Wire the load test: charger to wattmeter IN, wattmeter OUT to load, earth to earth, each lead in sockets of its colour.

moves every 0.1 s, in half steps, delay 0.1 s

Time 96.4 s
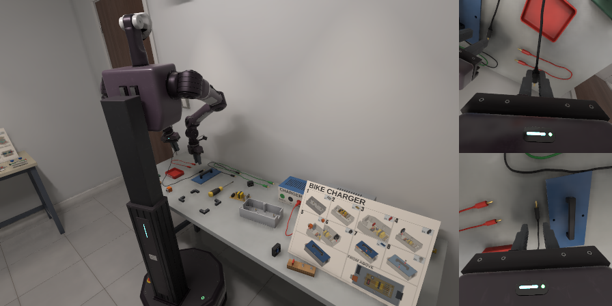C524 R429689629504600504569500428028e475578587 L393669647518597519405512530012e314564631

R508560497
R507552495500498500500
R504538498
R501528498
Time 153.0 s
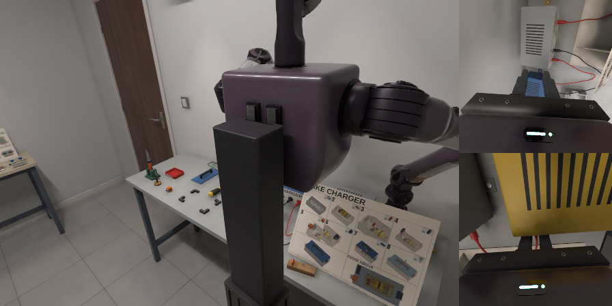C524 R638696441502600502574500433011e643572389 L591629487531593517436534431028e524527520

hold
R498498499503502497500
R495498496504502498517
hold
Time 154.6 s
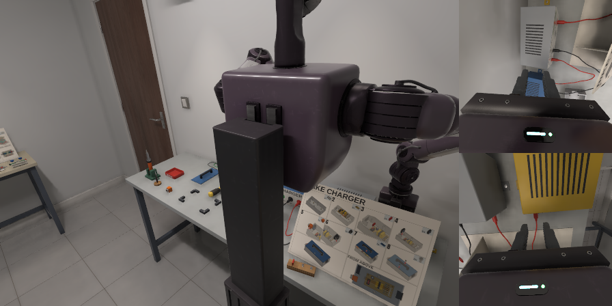C524 R638670441503600505574501433028e648559379 L591629486531593517436534431028e524527520

R499390502
R499392502
R498394499498504499500
R500402497503522497500
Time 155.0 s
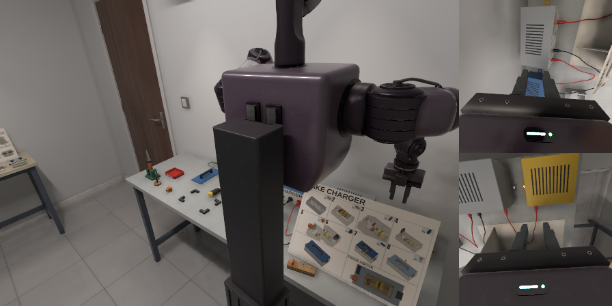C524 R638646441503600505574501432028e650547373 L591629486531593517436534431028e524527520

R500418497507542498500
R500450497510556498500e499484483
R500480497513564498500e499498486
R500492497515568497500e499506483
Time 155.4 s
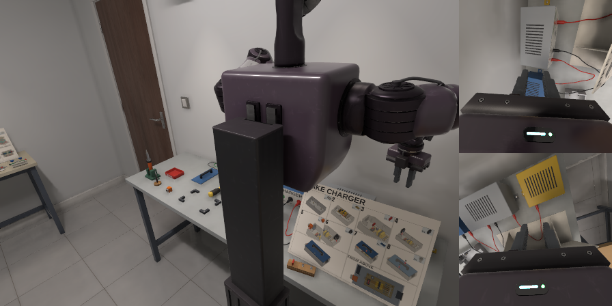C524 R638631440508599509546504412028e650541367 L591629486531593517436534431028e524527520

R500494497517568499500e499508483
R500494497517568502500
R498494496517566502500
R498494496520566501500
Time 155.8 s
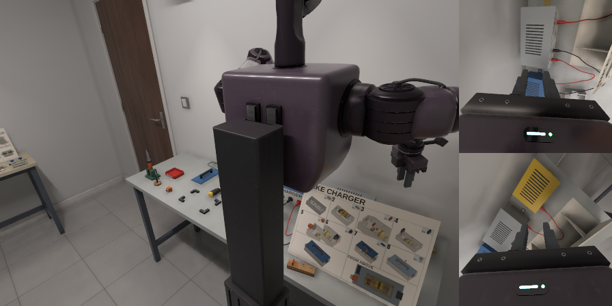C524 R639630440515598516496516401028e649542362 L591629486531593517436534431028e524527520

R498494496521566503500
R500494494522562505500
R498494496519558506500e499504489
R498494499515546505500
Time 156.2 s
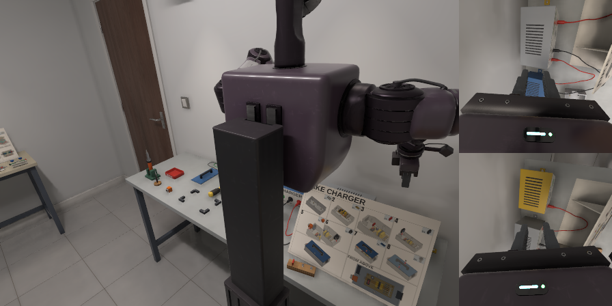C524 R639629439521595522450530419028e649545357 L591629486531593517436534431028e524527520

R497494500513530503500
R498496499507516501500
hold
hold
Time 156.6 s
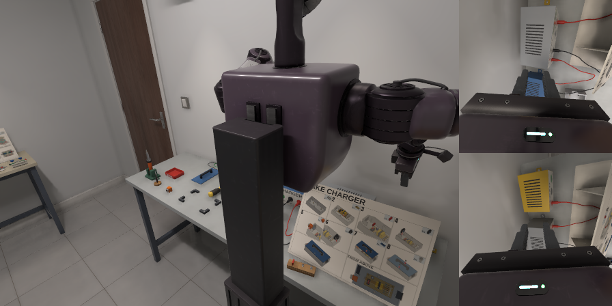C524 R640629439524594525434535433028e648545355 L591629486531593517436534431028e524527520

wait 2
B500501500
B500505500
B501511500
R495498503500500500500 B501517501
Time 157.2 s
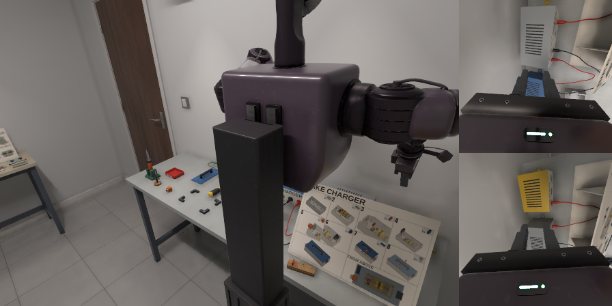C524 R639629439524594525435535433028e648545355 L591629486531593517436534431028e523527521

B502523502
B502528502
B502533501
B503537502
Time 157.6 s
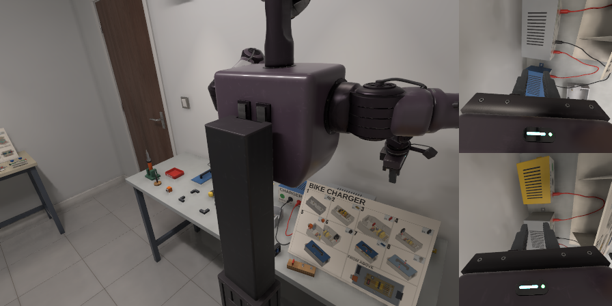C524 R633629447524594525435535433028e642545364 L584629495531593517437534431028e516527528

B503542502
B503546503
B504550503
B505554503
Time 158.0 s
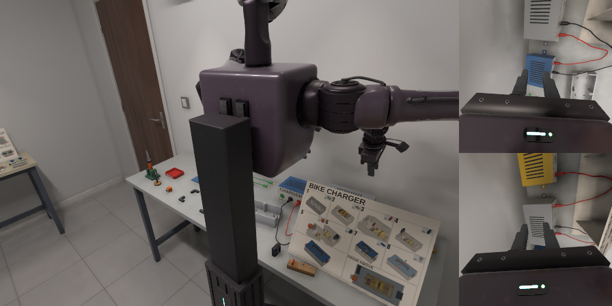C524 R621629462524594525435535432028e630545378 L572629509531593518437534430028e504527542

B504557503
B504560503
B505563504
B505564504
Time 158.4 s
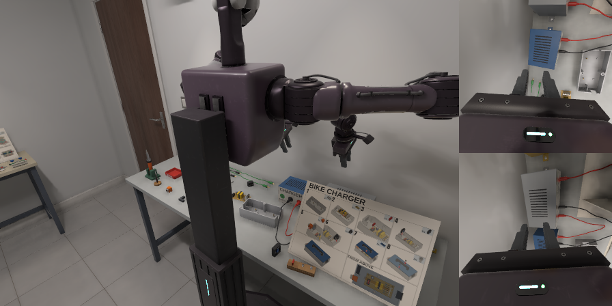C524 R604629483524594525436534431028e614545399 L554629529531593518438534430028e486527562

B505565504
B505566503
B505567503
B505567504
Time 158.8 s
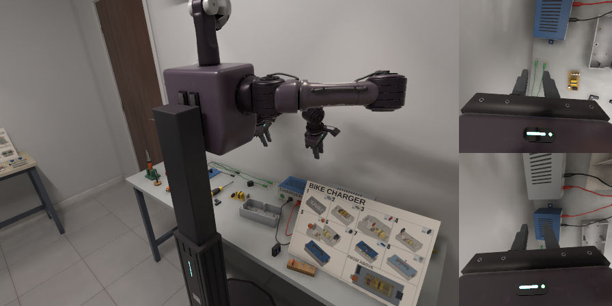C524 R584629506523594525437535431028e595545422 L534629552531593518438534429028e466527584

B505567504
R496498499 B504566504
B504564504
B505562504
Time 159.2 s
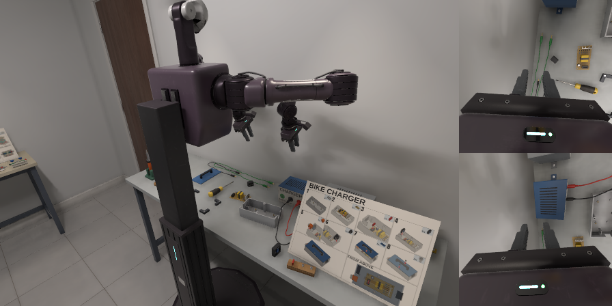C524 R563629530523594526437534430028e575545446 L513629575531593518439534428028e444527606

B505560503
B504557503
B504554503
B504550503
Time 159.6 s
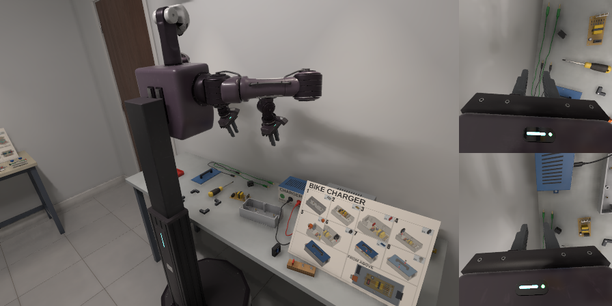C524 R544629551523594526438534429028e557545468 L493629596531593519440534428028e424527626

B503546502
B503542502
B503537502
B503532502
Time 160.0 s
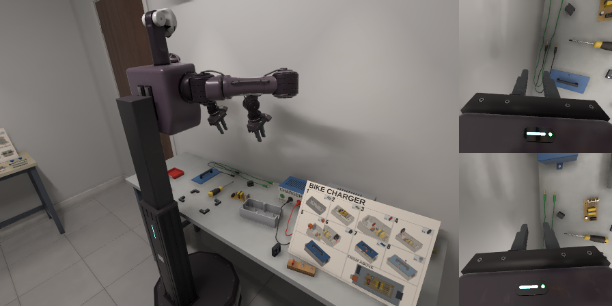C524 R529629568523594526439535429028e543545484 L478629612530593519441534427028e409527641

B502527502
B501522501
B501517501
B501511500
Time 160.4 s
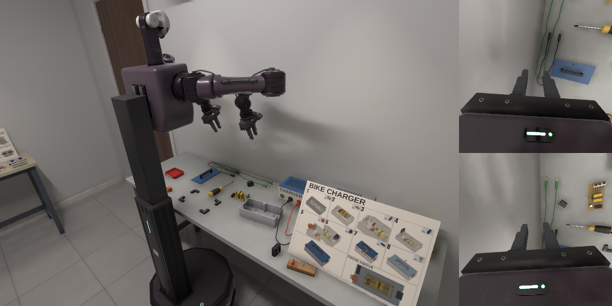C524 R520629578523594526439534428028e535545494 L469629622530593519441534427028e400527650

B501506500
hold
hold
hold
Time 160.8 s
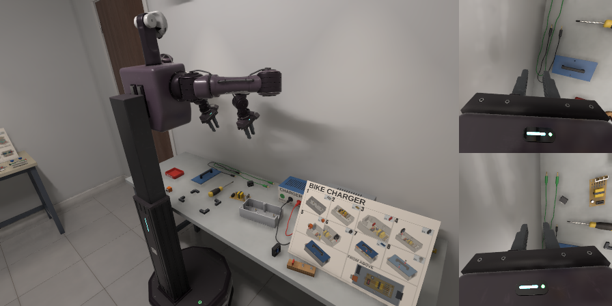C524 R518629580523594526439535428028e533545496 L466629624530593519441534427028e397527653

hold
hold
R497500500 L497502500
R501510498 L504520493497500503500
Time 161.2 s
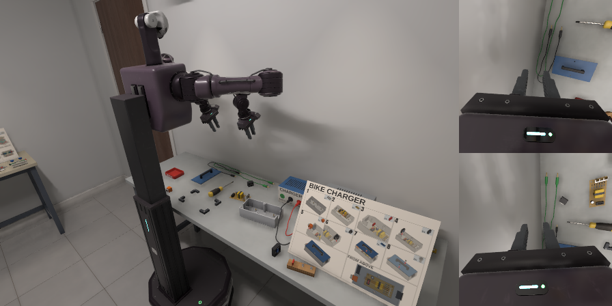C524 R518629579522594526439535429028e533545496 L467629623530593519441534427028e398527653

R508524497 L512542486493500508500
R517538496500502500500 L521564479491500511500
R522548496 L526580473488500511500
R525556492500502497500 L528590471487500512500
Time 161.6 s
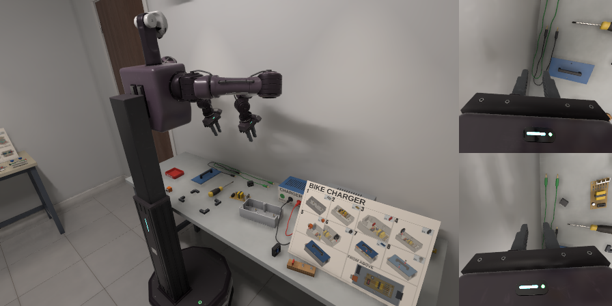C524 R520634579523594526439534429028e532547495 L470638621525596515440528425028e404533652

R525560492 L526590473488500514500
R524562494500502500500 L525590471488500514500
R525562492500502500500 L526588470487498512500
R523560491500502497500e501516508 L525590471487498512500
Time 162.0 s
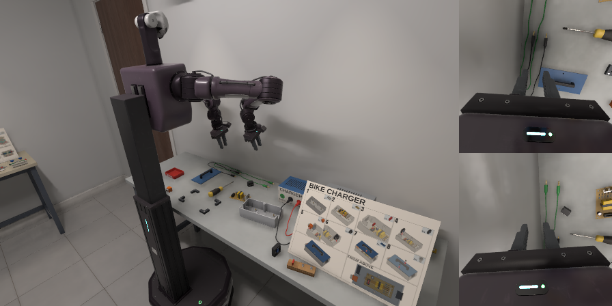C524 R527648578524594525438534430028e532552495 L476659615515599506437514423028e416547646

R522556493e500514516 L524590476490500512500
R521550497 L518586482492500509500
R517542496500502500500 L512580486495500503500e519570456
R510532495 L504564493497500500500e507560467
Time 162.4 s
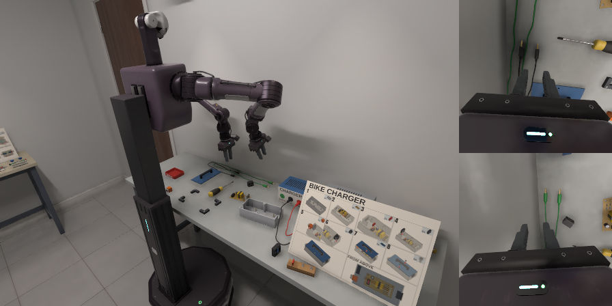C524 R533661576525594525438535430028e532556496 L482679609505600498437501422028e426562635

R505522497 L498544499e505538476
L497520500e505518485
R498500499
hold
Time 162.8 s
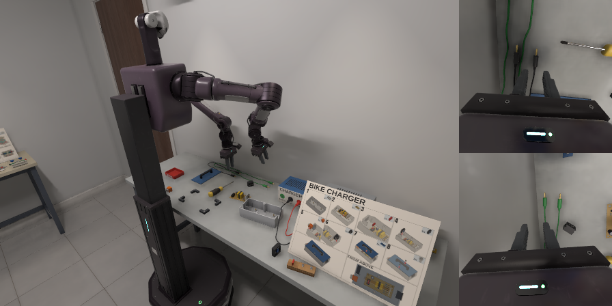C524 R535667576525594524437535430028e532557497 L483690608504600496437500422028e427571630

L497498500
L499502502
L500522500500502500500e499530483
L498544496e502546470
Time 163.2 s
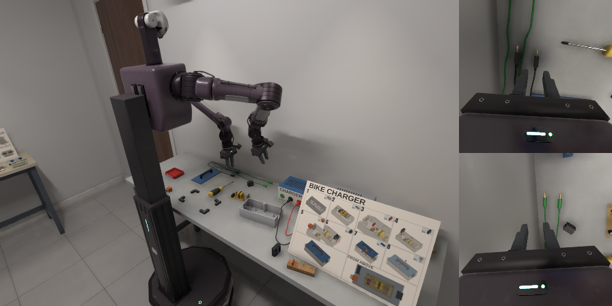C524 R535667576525594524437535431028e532557497 L483691608504600497437500422028e427571630

L498554496500502500500e506548460
L503552497e502550454
L500540497e503540460
R497498500 L496524499501502498472
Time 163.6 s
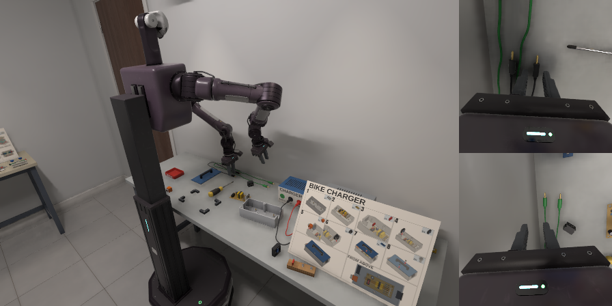C524 R535667576525594524437535431028e532557497 L484703607504600496436499423028e427582622

L497510500
L497502500500500500500
hold
hold
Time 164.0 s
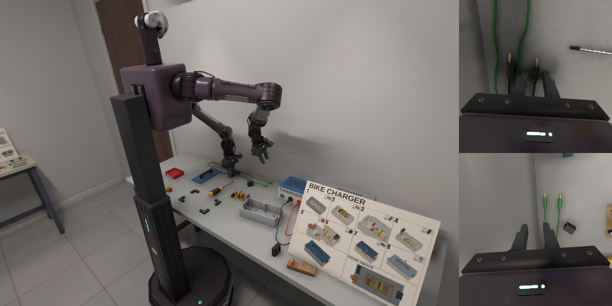C524 R535667576525594524437535431028e532557497 L484705607504600496435500424027e427584619

hold
hold
hold
L497494500
L493478499
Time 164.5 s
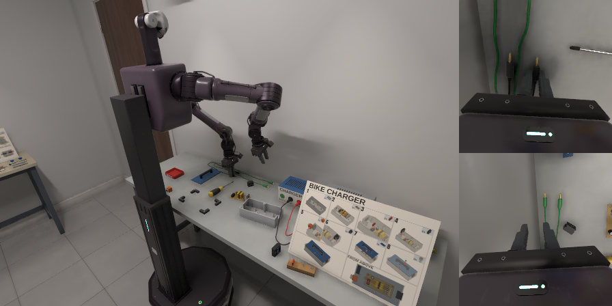C524 R535667576525594524437535431028e532557497 L484705607504600496435500424012e427584619

R495500503 L490456499
R477504517496502502500 L486432498
R458510533493502505500 L483416496500502500500
R440516551489500506500 L468416494500510500500
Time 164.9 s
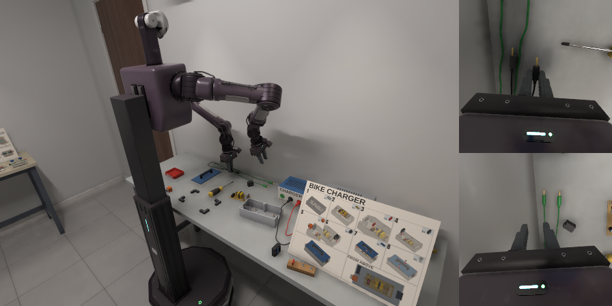C524 R532668578524594523436533430028e532558500 L482694607504600497435500424012e425578628

R427520564487500510500 L451426489500520500500
R419520570487502510500e479532614 L429442484500532500500
R416522567487502510500e469530613 L416456478503542500500
R418522567487502510500e458530609 L415462477503544500500
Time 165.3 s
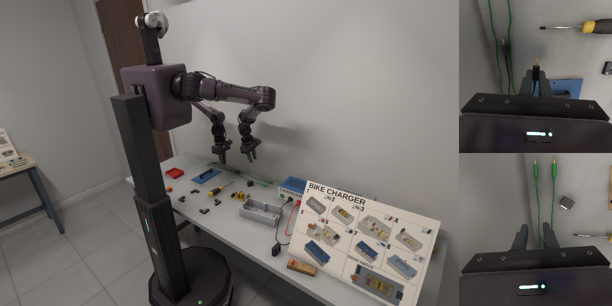C524 R516673593517598513434521428028e529565521 L470679605504600497422501437012e418567640

R420522565487502510500 L423466479500540500500
R425530562487502510500 L441476483500530500500
R439538553488502508500 L459484489500520500500
R464542532 L480492493502512501500
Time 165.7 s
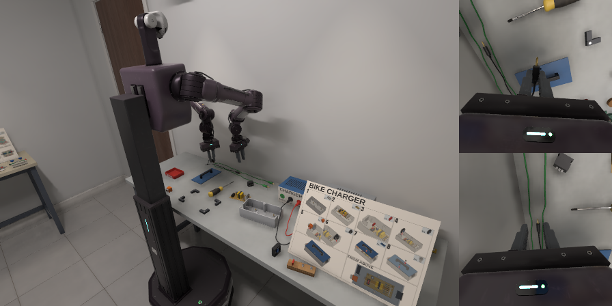C524 R500679607510599502431508428028e519572543 L455672601504600496408503461012e411560647

R487538512499500502500
R500522500 L501498496500500500500
R503506497
hold
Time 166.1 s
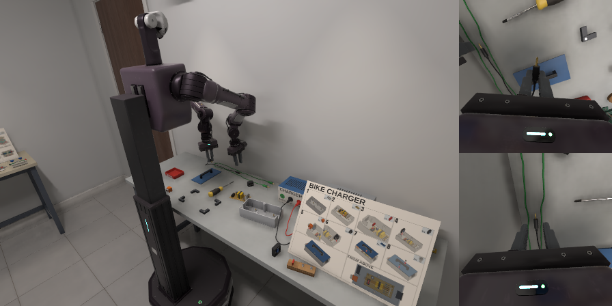C524 R497686611508600500431506428028e511577550 L454672600504600496407502464012e411559648

hold
hold
hold
hold
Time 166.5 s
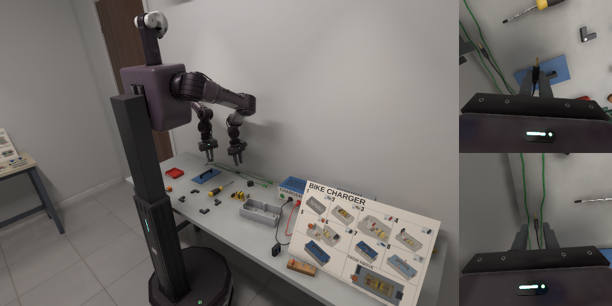C524 R497686610508600500431506428028e511577550 L454672600504600496407502463012e411559648

L500500497
hold
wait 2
R508512491500502500480
R517524483501502498500
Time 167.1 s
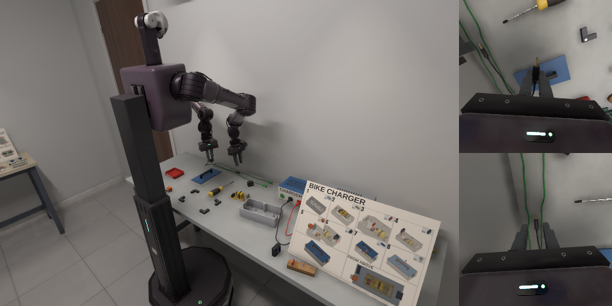C524 R497686610508600500431506428028e511577550 L454672600504600496407502463012e411559647

R525532477
R527536478503502500500
R523538480503502500500
R517538486
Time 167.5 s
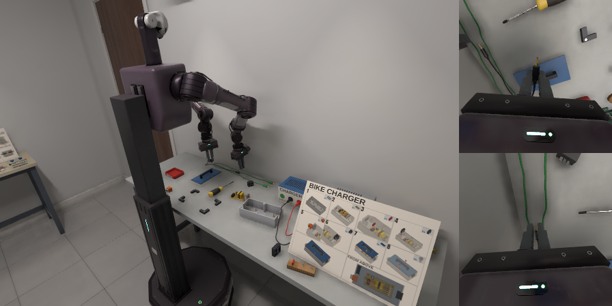C524 R502693607509600501430507429007e512580547 L454672600504600496407502463012e411559647

R508538494501500498500
R503534497
R501526498
R500518500500500500517
